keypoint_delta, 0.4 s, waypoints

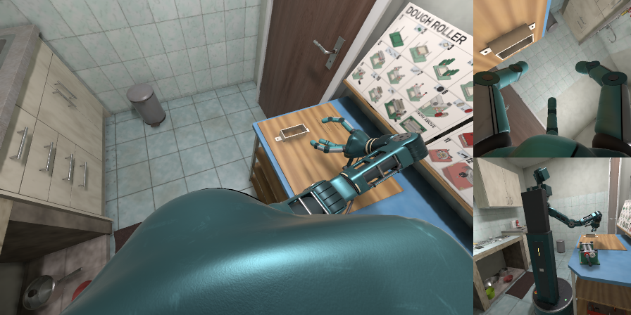R 315 532 381, -72 36 59, -50 -87 -8, 87, tips 0 -52 152, 45 26 152, -45 26 152. Base. Camera 712, 0 88 47, 100 0 0

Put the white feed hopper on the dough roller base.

R481493570543548460483593425t500500500i499499500m501499500
